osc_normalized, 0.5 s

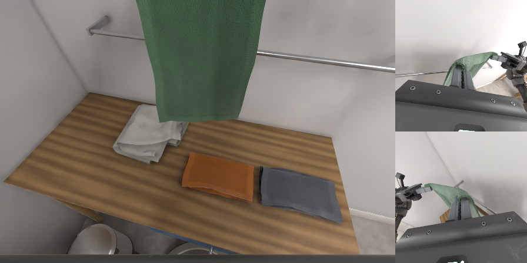R 543 -116 1474, 63 75 -21, 71 -66 -23, 3. L 543 112 1474, 63 -74 -21, -71 -67 23, 3. Base. Head 0 52. Camera 125 1 1521, 61 0 -79, 0 -100 0

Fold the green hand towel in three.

[0.003, 0.007, -0.005, 0.000, 0.000, 0.000, 0.95, -0.004, 0.008, -0.002, 0.000, 0.000, 0.000, 0.98, 0.002, 0.000, 0.165, 0.000, 0.000]
